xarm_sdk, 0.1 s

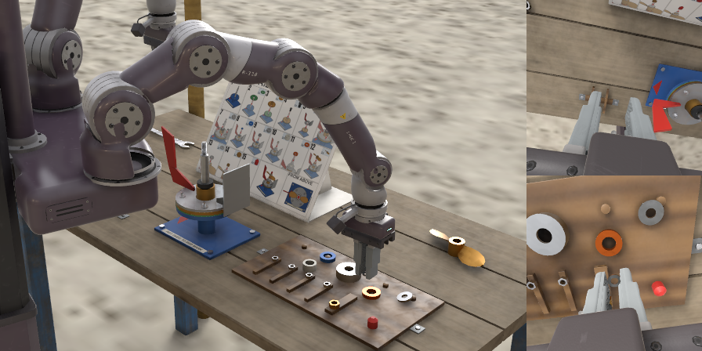R 522 -276 74, 1 -1 -100, 33 -95 1, 15. L 401 413 308, 0 0 -100, 26 -96 0, 30. Base. Camera -368 -1419 945, 45 79 -42, 87 -50 0
right.set_servo_cartesian([522.4, -276.2, 74.1, 179.4, -0.5, 19.0])
right.set_gripper_position(134)
left.set_servo_cartesian([400.9, 413.0, 307.6, -179.9, -0.1, 15.2])
left.set_gripper_position(273)
base.move(0.0, 0.0, 0.0)

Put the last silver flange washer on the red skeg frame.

right.set_servo_cartesian([516.4, -217.5, 106.3, 180.1, -0.5, 22.0])
right.set_gripper_position(0)
left.set_servo_cartesian([401.1, 413.5, 307.3, -180.0, -0.1, 15.2])
base.move(-0.1, 0.0, 0.0)
